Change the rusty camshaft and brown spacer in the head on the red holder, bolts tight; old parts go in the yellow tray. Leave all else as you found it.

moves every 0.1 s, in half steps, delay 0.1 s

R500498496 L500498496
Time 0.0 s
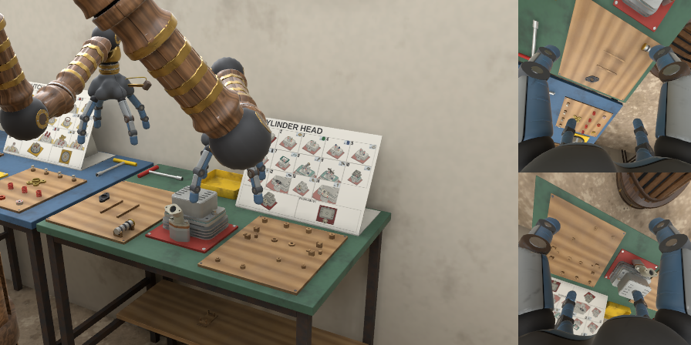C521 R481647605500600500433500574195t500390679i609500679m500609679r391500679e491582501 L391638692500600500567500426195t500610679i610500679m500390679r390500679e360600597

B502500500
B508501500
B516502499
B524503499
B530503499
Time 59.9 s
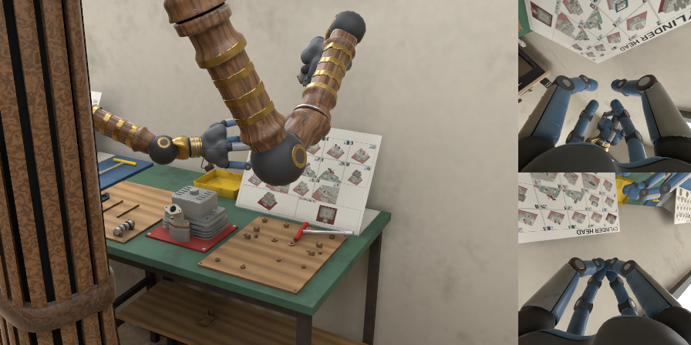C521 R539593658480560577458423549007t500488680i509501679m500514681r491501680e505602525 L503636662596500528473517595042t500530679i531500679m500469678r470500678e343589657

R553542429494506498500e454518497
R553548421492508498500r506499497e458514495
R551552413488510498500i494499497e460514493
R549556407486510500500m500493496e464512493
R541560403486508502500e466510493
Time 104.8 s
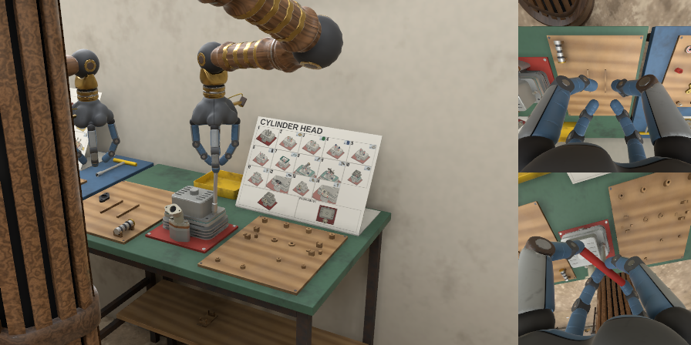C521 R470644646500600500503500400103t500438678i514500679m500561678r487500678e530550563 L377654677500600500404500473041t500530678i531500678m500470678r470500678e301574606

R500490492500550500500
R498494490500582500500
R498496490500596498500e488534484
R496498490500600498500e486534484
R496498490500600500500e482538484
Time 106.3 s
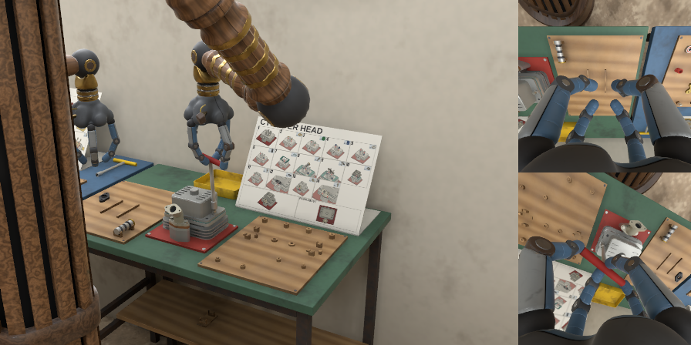C521 R466643645500600499454501589103t500438678i514500679m500561678r487500678e510580551 L377654677500600500404500473041t500530678i531500678m500470678r470500678e301574606

R496498504502604500500
R498498504500604500500
R500498504500604498500e462518501
R502498506502604498500
R504498506502604498500
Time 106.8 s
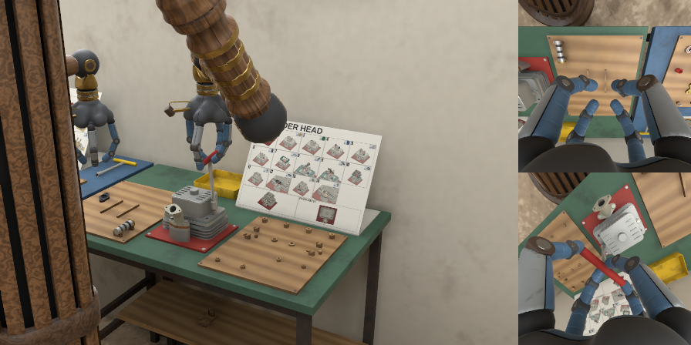C521 R466643647500600500551501586103t500438678i514500679m500561678r487500678e499587549 L377654677500600500404500473041t500530678i531500678m500470678r470500678e301574606

R504498502500604498500
R504498502502604498500e470512500
R506498500502604498500
R508496498502602500500
R508496498502602500500
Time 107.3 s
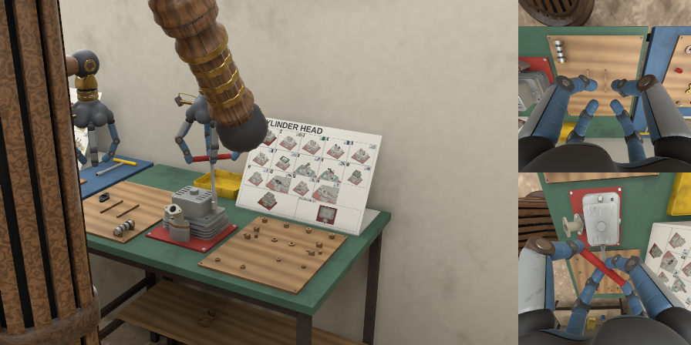C521 R468643648500600500600500502103t500438678i514500679m500561678r487500678e489592548 L377654677500600500404500473041t500530678i531500678m500470678r470500678e301575606

R508498496500604498500e476506498
R506500496500576498500
R502502496500532498500
R500506496
R500508498
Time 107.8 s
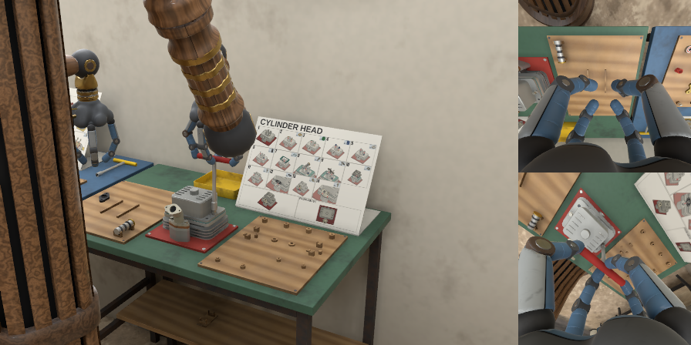C521 R469644648500600499586499450103t500438678i514500679m500561678r487500678e485593547 L377654677500600500404500473041t500530678i531500678m500470678r470500678e301574606

R500506496
hold
hold
hold
R500498498
R500492496
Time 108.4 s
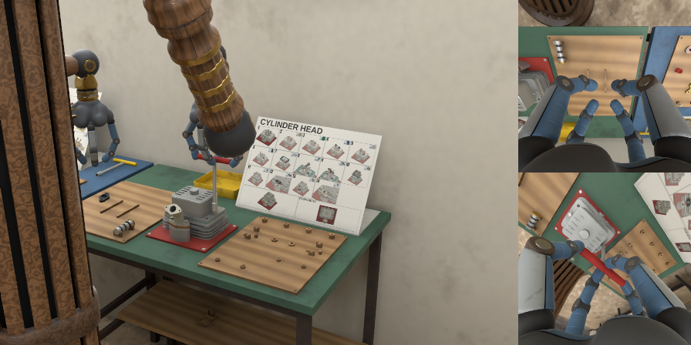C521 R469644648500600500587499450103t500438678i514500679m500561678r487500678e485593547 L377654677500600500404500473041t500530678i531500678m500470678r470500678e301574606

R500492496
L498496496
hold
hold
hold
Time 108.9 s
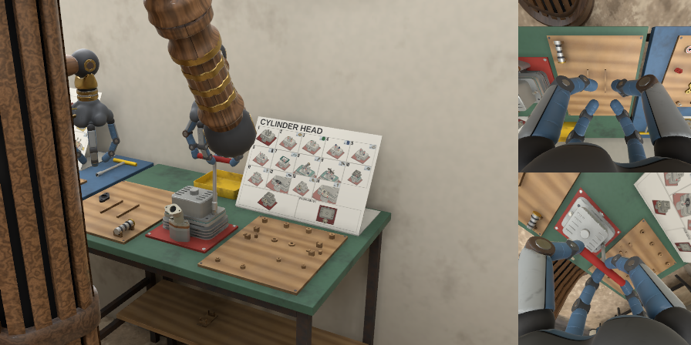C521 R469643648500600499587499450103t500438678i514500679m500561678r487500678e485593547 L377654677500600500404500473041t500530678i531500678m500470678r470500678e301574606

hold
R498498500
R498500502
R500504500
R500508496
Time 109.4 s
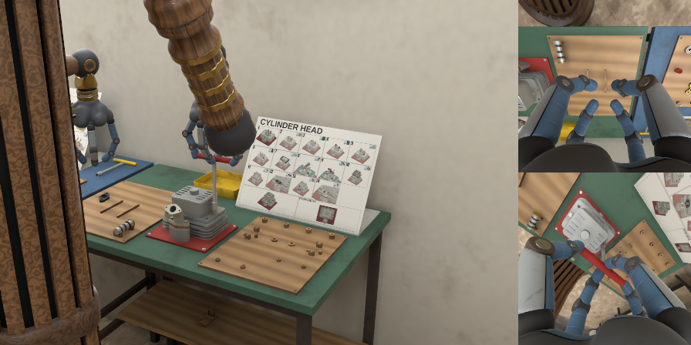C521 R469644649500600499587499450103t500438678i514500679m500561678r487500678e485593548 L377654677500600500404500473041t500530678i531500678m500470678r470500678e301574606

hold
hold
hold
R496498498502458500500
R494498498502414500500
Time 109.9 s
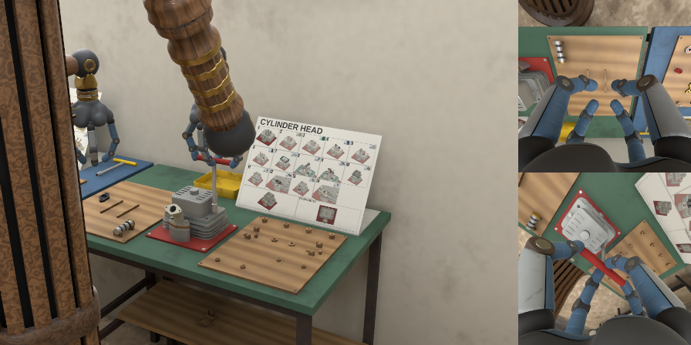C521 R468645649500600500592500462103t500438678i514500679m500561678r487500678e486593547 L377654677500600500404500473041t500530678i531500678m500470678r470500678e301574606

R492496496500398500500e532486510
R492498494500394502500i460500469m501459486r534499474e536484511
R492498494500394502500e534484509
R492496492500394500500e532482510
R494496490500394500500e532480510
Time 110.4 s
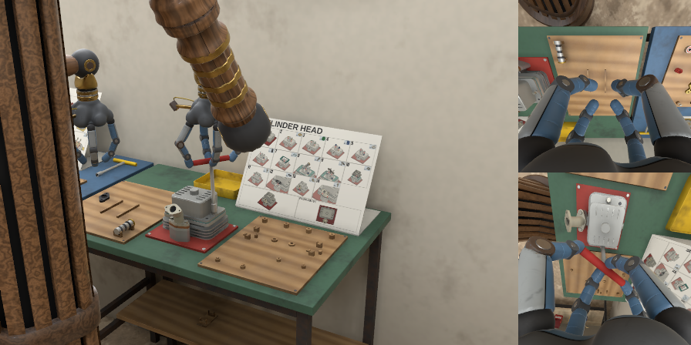C521 R466645648500600500581500558103t500438678i514500679m500561678r487500678e495590548 L377654677500600500404500473041t500530678i531500678m500470678r470500678e301574606

R496496490500394500500e534480509
R498496490500394500500e536478509
R498496490500394500500e538476509
R500496490500394500500e540474509
R502496490500394500500e542472509
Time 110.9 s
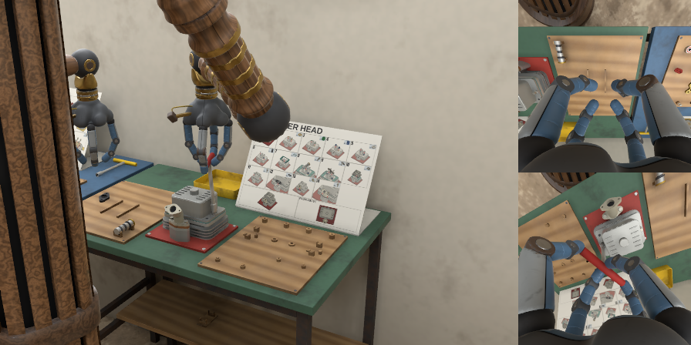C521 R465645646500600500492500600103t500438678i514500679m500561678r487500678e505584549 L377654677500600500404500473041t500530678i531500678m500470678r470500678e301574606

R504496490500396500500e542470509
R506496490500396502500e542466511
R508496492500396502500e542464513
R508496494500398502500e540462515
R506496494500398500500e536460517
